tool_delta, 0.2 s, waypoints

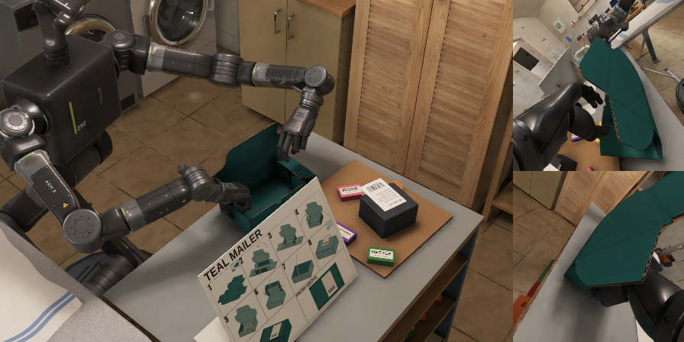R -76 1379 1397, 9 100 2, 75 -8 65, 9, tips 15 33 124, 24 57 125, 6 56 126, -9 40 66, -21 39 60. L 76 1261 1512, -12 97 -21, 49 24 84, 43, tips 15 -18 125, 24 -76 125, 6 -76 125, -10 -40 66, -22 -39 60. Base. Camera 2279, -1 66 75, 100 1 0

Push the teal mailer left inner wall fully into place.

R500500500500500500495t499503500i500496500m500500499r500500499l500500500 L500500500500500500501t500500500i500500500m500500500r500499500l500500501 B500500500
